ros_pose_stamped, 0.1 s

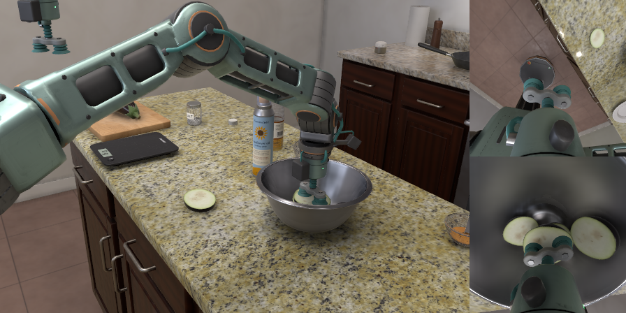R 610 -543 55, 0 0 -100, -61 -79 0, 0. L 455 -53 363, 0 0 -100, 0 -100 0, 40. Camera -265 -697 540, 86 32 -40, 35 -94 0
right_pose: {position: {x: 0.6103, y: -0.5432, z: 0.0549}, orientation: {x: 0.947, y: -0.323, z: -0.001, w: 0.002}}
right_gripper: {position: 0.0000}
left_pose: {position: {x: 0.4555, y: -0.0527, z: 0.3631}, orientation: {x: 1.000, y: 0.000, z: 0.000, w: 0.000}}
left_gripper: {position: 0.0400}

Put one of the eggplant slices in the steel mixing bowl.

right_pose: {position: {x: 0.6103, y: -0.5430, z: 0.0489}, orientation: {x: 0.947, y: -0.322, z: 0.001, w: 0.002}}
left_pose: {position: {x: 0.4553, y: -0.0524, z: 0.3632}, orientation: {x: 1.000, y: 0.000, z: 0.000, w: 0.000}}
